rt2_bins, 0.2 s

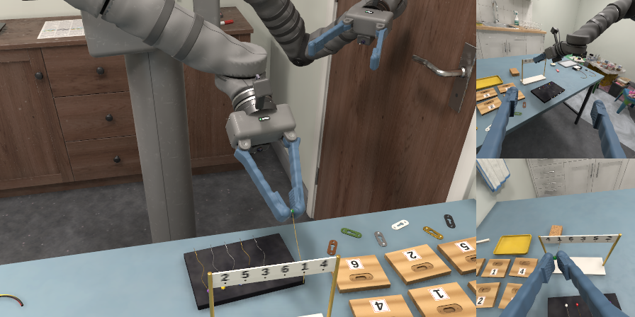R 681 78 973, 82 1 -57, 2 -100 0, 4. L 351 346 1065, 57 -78 -26, -80 -60 1, 124. Camera 1124 -150 1379, -80 27 -54, 33 95 -1

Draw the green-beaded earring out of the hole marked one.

0 127 127 127 128 128 128 252 128 128 128 128 128 128 0
